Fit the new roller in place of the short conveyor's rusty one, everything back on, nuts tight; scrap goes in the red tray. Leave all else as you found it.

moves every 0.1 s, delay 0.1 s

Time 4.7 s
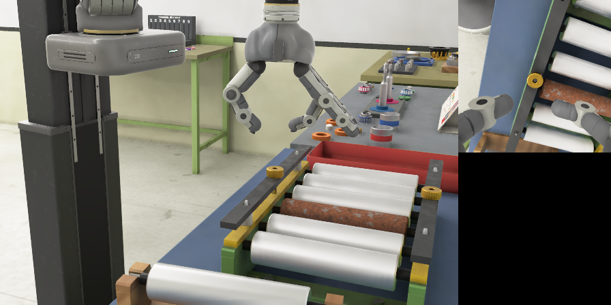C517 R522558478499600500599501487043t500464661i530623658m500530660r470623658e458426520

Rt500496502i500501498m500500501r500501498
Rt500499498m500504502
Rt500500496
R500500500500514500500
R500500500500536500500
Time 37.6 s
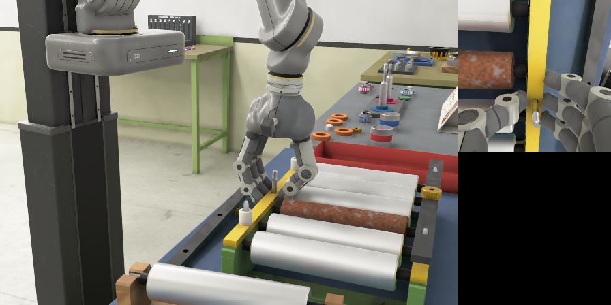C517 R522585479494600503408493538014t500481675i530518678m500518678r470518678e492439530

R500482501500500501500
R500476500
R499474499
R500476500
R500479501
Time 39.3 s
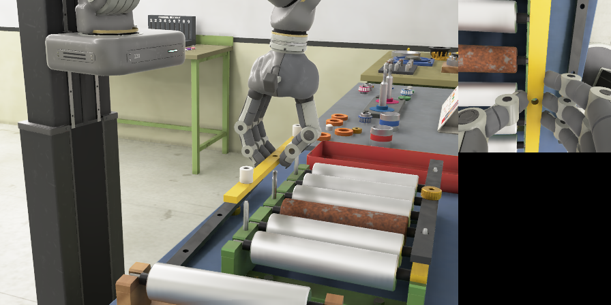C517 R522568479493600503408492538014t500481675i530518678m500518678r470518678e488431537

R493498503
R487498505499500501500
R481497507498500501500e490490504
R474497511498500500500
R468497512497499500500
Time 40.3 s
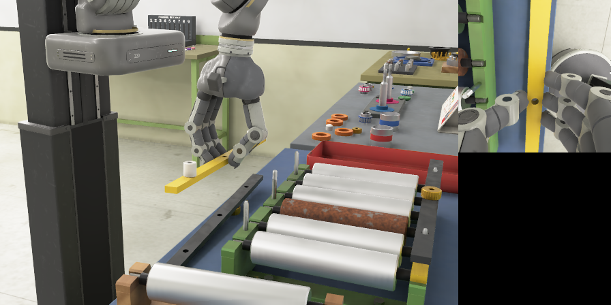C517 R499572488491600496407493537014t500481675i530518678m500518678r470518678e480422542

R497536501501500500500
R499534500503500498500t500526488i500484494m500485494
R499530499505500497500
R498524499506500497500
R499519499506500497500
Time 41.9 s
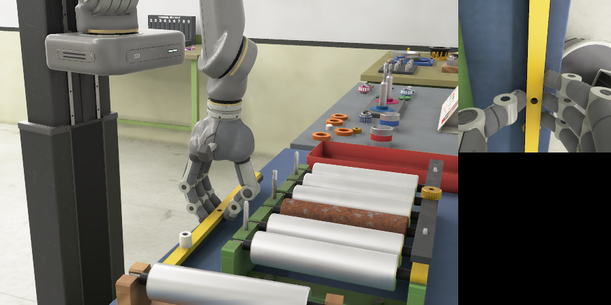C517 R498597488496600506407494537018t500478676i530519678m500519678r470519678e483438521

Rt500493500i500508500m500507500r500507500
Rt500492500
Rt500495500m500505500r500505500
Rt500497500
hold
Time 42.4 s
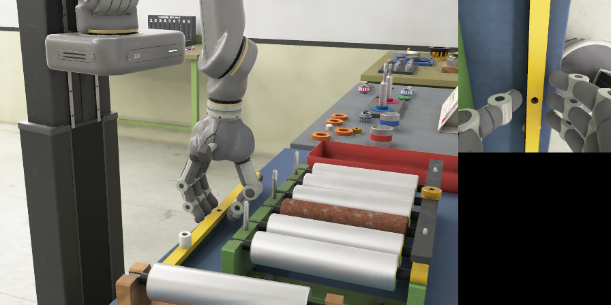C517 R498597488496600506407494537033t500471676i530527678m500527678r470527678e483438521

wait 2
R500493500t500493500i500507500m500507500r500507500
R500485500
R500472500
R500460500m500503500
R501452500
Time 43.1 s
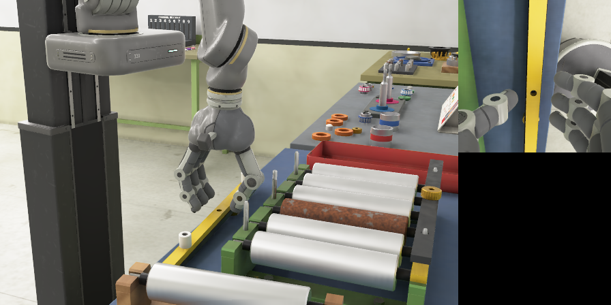C517 R498590488496600506407494537045t500465676i530534678m500533678r470533678e481433525

R501450500500499500500
R508456496500493500500
R516464491500486500500
R527478485500477501500
R534490481500470501500
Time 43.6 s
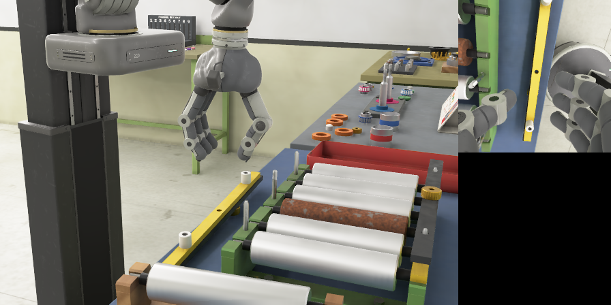C517 R501566486496600505404495527047t500464676i530534678m500534678r470534678e473421538

R537497479499468500500e510513485
R538499479499467500500
R537500479499467500500
R537501480499467500500
R537501480499467499500
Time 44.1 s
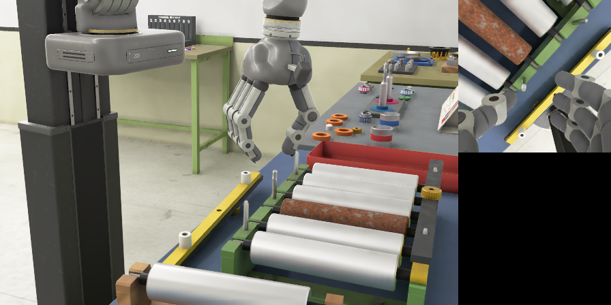C517 R521563474493600500406494466047t500464676i530535678m500534678r470534678e479428531

R537500480499467499500
R537501479498468499500
R536504480498468499500
R530513484499473499500
R523523487499479499500
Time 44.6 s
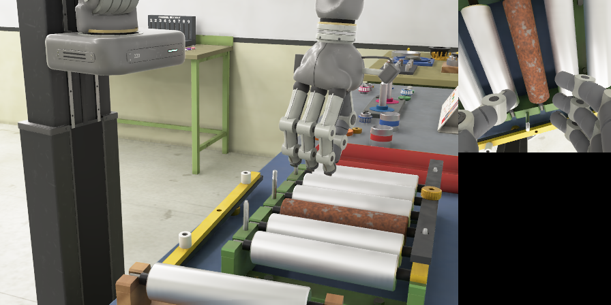C517 R541564463495600494445493417047t500464676i530535678m500534678r470534678e485439522

R513534493499488500500e509525485
R505540498
R501538500500500499500
R500531501
R499522501499500499500
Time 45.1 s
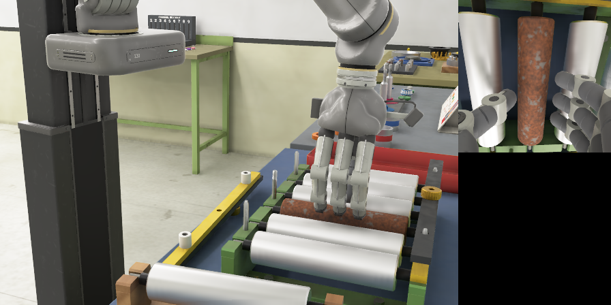C517 R548581459496600493463492408047t500464676i530535678m500534678r470534678e491453515

R499515501
R500509502
Rt500496501
hold
Rt500495501
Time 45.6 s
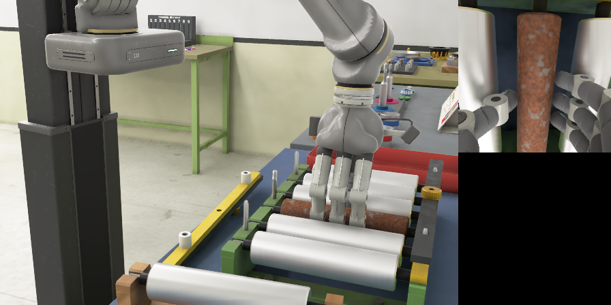C517 R548587459497600493463492408044t500467675i530534678m500534678r470534678e492456514

Rt500494502i500502500r500501501
Rt500497501i500495500m500496500r500496500
Rt500498501
Rm500500501r500495500
Rt500509498i500496499m500497499r500497499
Rt500521494i500491498m500491498r500491498
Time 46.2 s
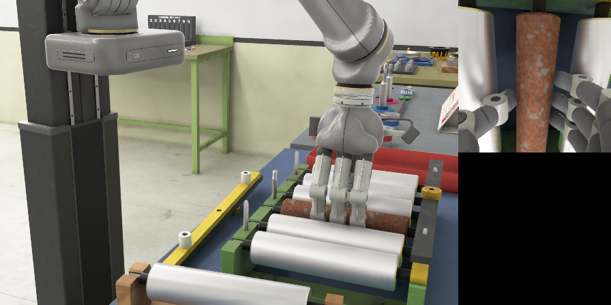C517 R548587458497600493463492408043t500466675i530531678m500532678r470531678e492456513

Rt500531488i500485495m500485495r500485495
Rt500529489i500484495m500484495
Rt500529489i500483495m500483495r500483495
hold
hold
R498504501
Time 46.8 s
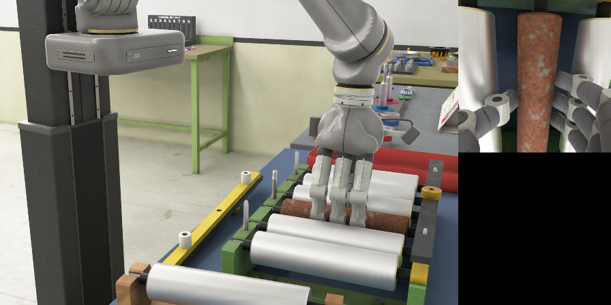C517 R548587459497600492463492408040t500469675i530532678m500532678r470532678e492456514

R498501502
R498500502
R499499501500500501500
R500497501501500502500
R500496501501500502500
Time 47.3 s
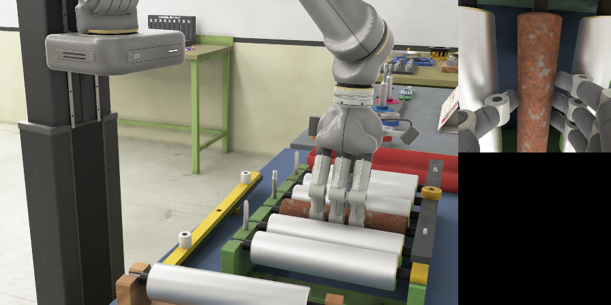C517 R548587459496600493463492408040t500468675i530532678m500532678r470532678e492455514

R500493500501500504500
R500490500502500506500
R498490501502500506500
R495492502501500504500
hold
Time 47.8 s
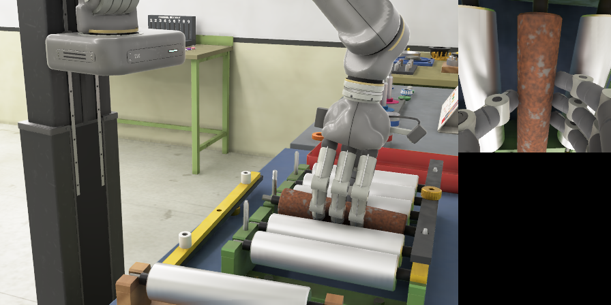C517 R547584459489599496463492407040t500468675i530532678m500532678r470532678e495458515

hold
hold
R500497500
R500497500500500501500
R500495500501500503500
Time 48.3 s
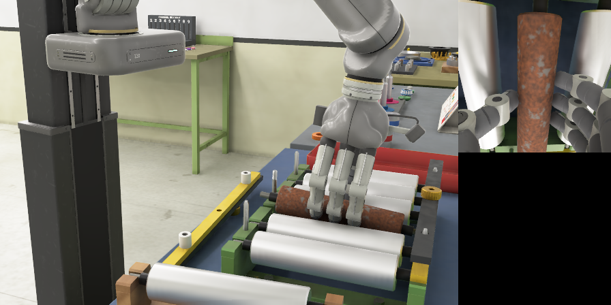C517 R547584460488599496463492407040t500468675i530532678m500532678r470532678e495457515

R499492501502500506500
R495491502503500506500
R490490504502500505500
R487484504500500502500
R489474504499500497500
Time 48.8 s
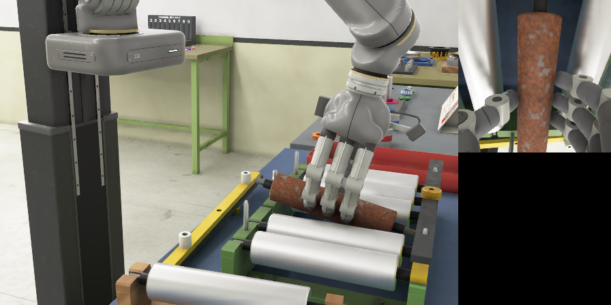C517 R544580461479598500464492407040t500468675i530532678m500532678r470532678e496459516

R490465504498500494500
R493460505497500492500
R500465511497500492500
R507474519498500494500
R516485531
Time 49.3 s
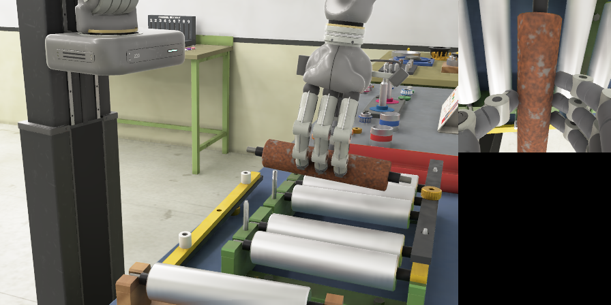C517 R541563465492600495463492407040t500468675i530532678m500532678r470532678e486440522

R523493541500501499500e506491517
R526497546e509494518
R526498546e511496520
R526498547500500500500e512497520
R526498547
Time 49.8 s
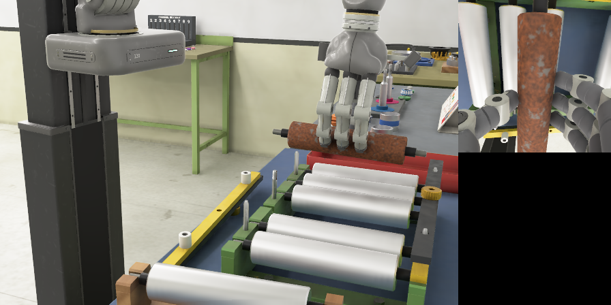C517 R555561488494600494462492408040t500468675i530532678m500532678r470532678e489435532

R526497547500500499500
R525498547
R526497546
R526498546
R526498547500501499500
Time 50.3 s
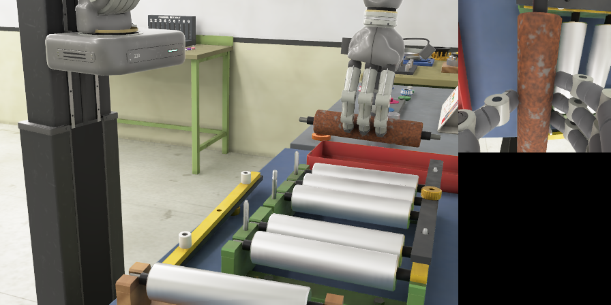C517 R570561513494600494462492408040t500468675i530532678m500532678r470532678e497434544

R526498547
R525498547500500499500
R526498546e513509518
R526497546e514510518
R525498546500500499500e515511520
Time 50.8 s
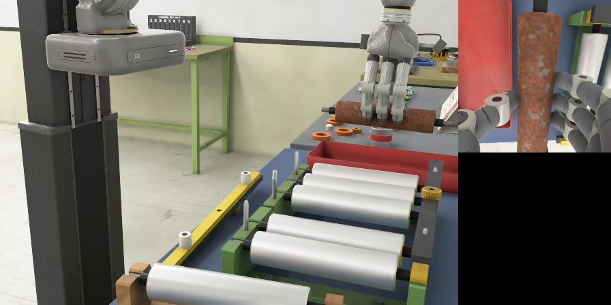C517 R585561539495600494461492408040t500468675i530532678m500532678r470532678e505438555

R525503545e516514520
R523510542500501499500e517519519
R518523532e519523515
R511536521e519526509
R505545510e517527504
